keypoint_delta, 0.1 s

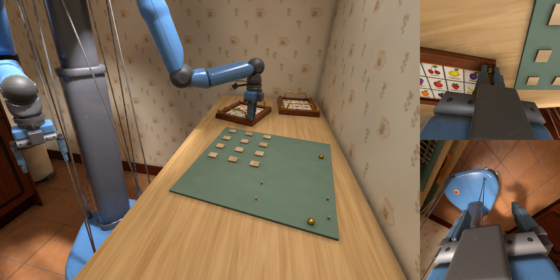R -501 378 606, 0 100 0, -77 0 -63, 94. L 196 384 1031, 0 100 0, -56 0 -83, 14. Base. Camera 1233, 0 44 90, 100 0 0

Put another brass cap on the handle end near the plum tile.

L500501500494500491505500508 B500500500
